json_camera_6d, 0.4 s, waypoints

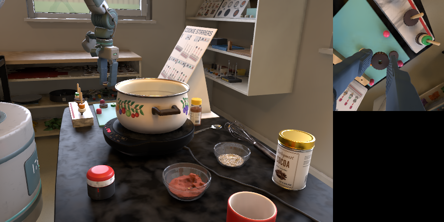R -254 -120 1162, -9 92 38, -80 -30 53, 34. Base. Camera 397, 2 -95 -32
{"arm": {"position": [-0.254, -0.120, 1.162], "rotation": [-0.599, 0.259, -0.757, -0.795, -0.297, 0.528], "gripper": 0.034}, "base": [0.000, 0.000, 0.000]}

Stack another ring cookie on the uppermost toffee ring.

{"arm": {"position": [-0.319, -0.117, 1.057], "rotation": [-0.598, 0.248, -0.762, -0.796, -0.295, 0.529], "gripper": 0.030}, "base": [0.000, 0.000, 0.001]}
